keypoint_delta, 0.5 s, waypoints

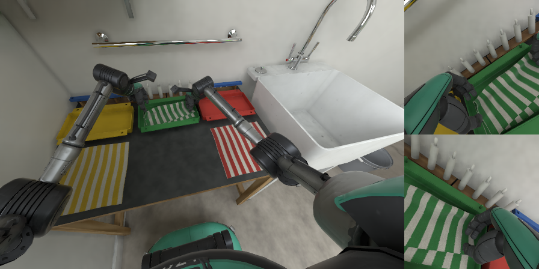R -44 476 545, -10 99 -2, -24 -1 97, 14, tips 15 32 124, 24 61 125, 6 61 125, -10 40 66, -22 39 59. L -234 400 467, 9 100 3, 23 1 -97, 35, tips 15 -22 124, 24 -72 125, 6 -72 125, -10 -40 66, -21 -39 59. Base. Head -14 42. Camera 500, 3 79 62, 100 -4 0

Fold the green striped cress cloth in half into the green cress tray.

R499501492502501496500501505t499500500i500500500m500500500r500500501l500500500 L500500500501501496499501505t500500500i500500500m500500500r500500500l500499499
